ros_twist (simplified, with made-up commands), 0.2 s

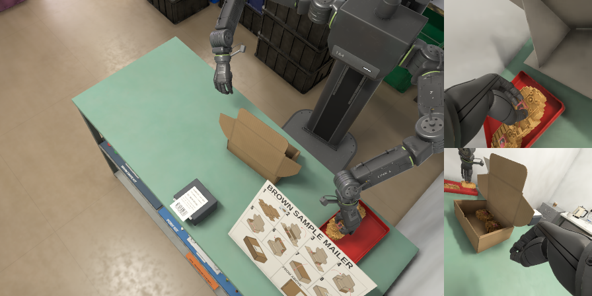R 468 -328 953, -3 36 -93, 91 40 13, 0, tips 13 35 104, 18 42 105, 3 41 104, -11 42 102, -23 44 92. L 639 293 892, -3 -10 -99, -37 -92 11, 17, tips 12 -25 104, 18 -55 105, 3 -54 105, -10 -47 102, -23 -50 91. Base. Camera 1203 162 2084, -40 -27 -88, -63 78 4

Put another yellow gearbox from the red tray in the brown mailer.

right_twist: {linear: {x: 0.000, y: 0.000, z: 0.000}, angular: {x: 0.00, y: 0.00, z: 0.00}}
right_gripper: {position: 0.000}
right_thumb: {thumb_x: 0.000, thumb_y: 0.000, thumb_z: 0.000}
right_index: {index_x: 0.000, index_y: 0.000, index_z: 0.000}
right_middle: {middle_x: 0.000, middle_y: 0.000, middle_z: 0.000}
right_ring: {ring_x: 0.000, ring_y: 0.000, ring_z: 0.000}
right_little: {little_x: 0.000, little_y: 0.000, little_z: 0.000}
left_twist: {linear: {x: -0.028, y: -0.024, z: 0.123}, angular: {x: 0.01, y: -0.01, z: -0.13}}
left_gripper: {position: 0.002}
left_thumb: {thumb_x: 0.000, thumb_y: 0.000, thumb_z: 0.000}
left_index: {index_x: 0.000, index_y: 0.000, index_z: 0.000}
left_middle: {middle_x: 0.000, middle_y: 0.000, middle_z: 0.000}
left_ring: {ring_x: 0.000, ring_y: 0.000, ring_z: 0.000}
left_little: {little_x: 0.000, little_y: 0.000, little_z: 0.000}
cmd_vel: {linear: {x: 0.000, y: 0.000}, angular: {z: 0.00}}
